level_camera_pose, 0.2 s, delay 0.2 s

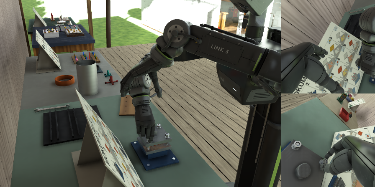R 28 516 742, 0 100 0, 24 0 -97, 7, tips 12 26 105, 14 54 105, 5 37 59, -8 34 53, -18 34 48. L 5 307 662, 0 100 0, 98 0 -20, 81, tips 13 10 103, 18 -89 104, 3 -90 105, -11 -90 102, -24 -88 86. Base. Camera 619, 0 42 91, 100 0 0
R507629435500600500524500403007t500500500i500500500m500500500r500500500l500500500 L501577416500600500598500480081t500500500i500500500m500500500r500500500l500500500 B500500500

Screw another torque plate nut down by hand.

R507629435500600500524500403000t489505500i511495500m500500503r500500502l500500501
